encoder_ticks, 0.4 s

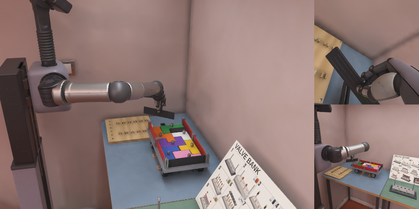R joints 98 27 68 82 -70 -34 -16, 564 39 150, 2 4 -100, 48 88 5, 0, tips 13 33 104, 20 46 105, 5 44 105, -8 36 47. Torso joints 820. Base. Camera 232 -1395 873, 20 88 -42, 98 -22 1
3161,2359,2826,2986,1253,1658,1870,0,13,33,104,20,46,105,5,44,105,-8,36,47,820,0,0,2048

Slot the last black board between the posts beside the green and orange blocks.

3069,2351,2981,2785,1435,1422,1419,0,14,43,101,19,41,103,4,37,101,-8,35,48,820,0,0,2048
